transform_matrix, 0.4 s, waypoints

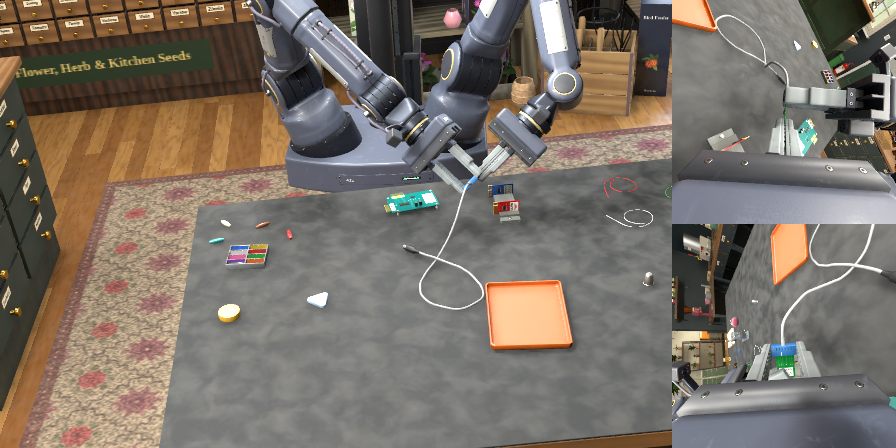R 474 184 107, 43 69 -58, 2 -65 -76, 35. L 438 211 97, 40 -72 -56, -43 -69 58, 0. Camera 2038 174 1041, -83 -13 -54, -9 99 -10
right matrix: 0.900 0.020 0.434 0.474 -0.319 -0.647 0.692 0.184 0.295 -0.762 -0.576 0.107; gripper: 0.035
left matrix: 0.806 -0.433 0.403 0.438 -0.010 -0.691 -0.722 0.211 0.591 0.579 -0.562 0.097; gripper: 0.000

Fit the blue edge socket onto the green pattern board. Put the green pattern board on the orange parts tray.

right matrix: 0.903 0.039 0.428 0.482 -0.301 -0.652 0.696 0.181 0.306 -0.757 -0.577 0.111; gripper: 0.001
left matrix: 0.799 -0.432 0.418 0.444 0.003 -0.693 -0.721 0.208 0.601 0.577 -0.553 0.099
